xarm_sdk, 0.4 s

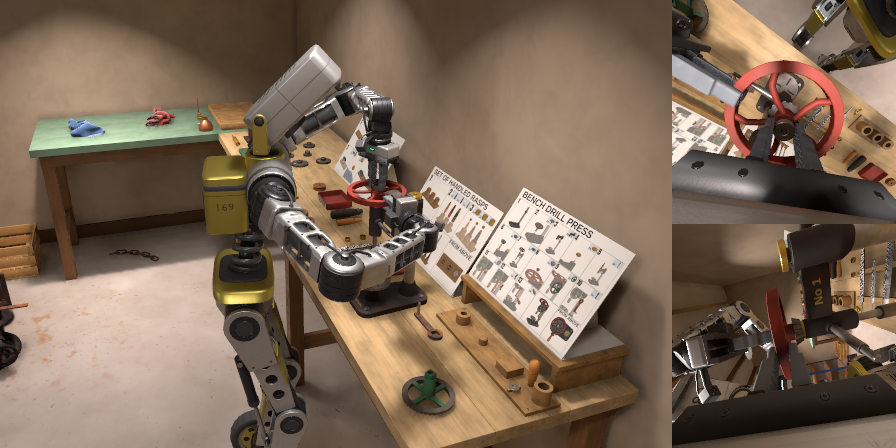R 357 -106 363, -20 98 0, 1 0 -100, 15. L 342 -30 387, 1 0 -100, -53 85 0, 27. Base. Camera 14 -1520 1005, 13 89 -44, 99 -14 1
right.set_servo_cartesian([357.1, -106.3, 362.9, -90.2, -0.3, 11.7])
right.set_gripper_position(119)
left.set_servo_cartesian([342.0, -29.5, 387.0, -179.9, 0.4, -147.8])
left.set_gripper_position(207)
base.move(0.0, 0.0, 0.0)

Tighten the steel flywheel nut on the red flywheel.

right.set_servo_cartesian([357.1, -106.2, 362.8, -90.3, -0.2, 11.7])
right.set_gripper_position(0)
left.set_servo_cartesian([340.9, -30.3, 386.0, -180.0, 0.5, -202.4])
left.set_gripper_position(3)
base.move(-0.1, 0.0, 0.0)
